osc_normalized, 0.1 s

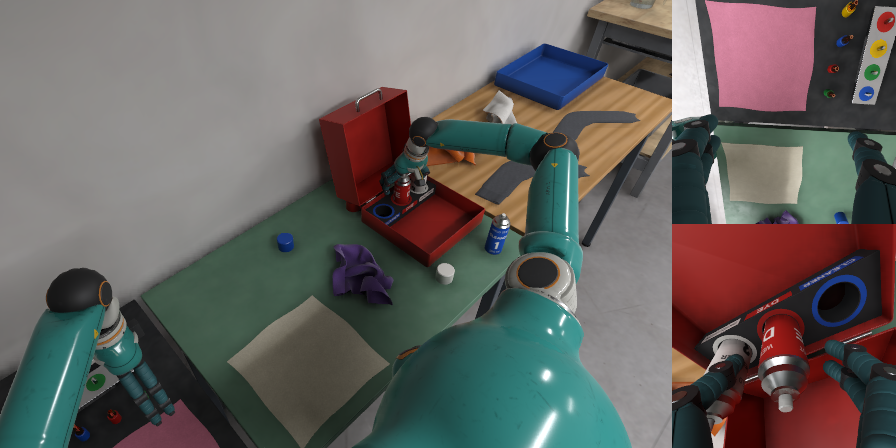R 575 -490 95, 30 -11 -95, 43 90 3, 81, tips 0 -50 146, 12 49 146, -12 48 147. L 449 335 237, -1 -1 -100, 100 -1 -1, 126, tips 0 75 145, 12 -74 147, -12 -74 147. Base. Camera -44 335 948, 53 -48 -70, -69 -72 -2

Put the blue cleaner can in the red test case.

[0.000, 0.000, 0.000, 0.000, 0.000, 0.000, -0.30, 0.000, 0.000, 0.000, 0.000, 0.000, 0.000, 0.000, 0.000, 0.000, 0.000, 0.000, 0.000, 0.000, 0.000, 0.000, -1.00, 0.000, 0.000, 0.000, 0.000, 0.000, 0.000, 0.000, 0.000, 0.000, 0.000, 0.000, 0.000]
